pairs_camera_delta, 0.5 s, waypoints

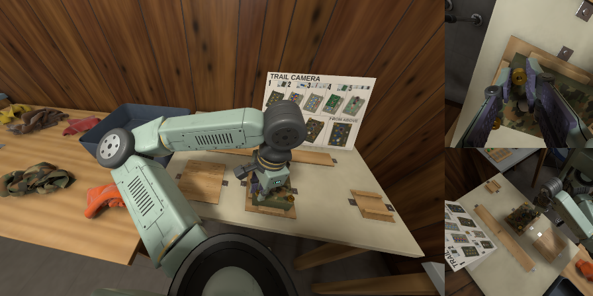R 110 131 442, 0 70 71, -26 -69 68, 18. Base. Camera 490, 0 -70 -71

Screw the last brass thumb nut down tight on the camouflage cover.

position x=-1 y=-1 z=-1 rotation rx=+0.0 ry=-17.8 rz=-17.5 grip=+15
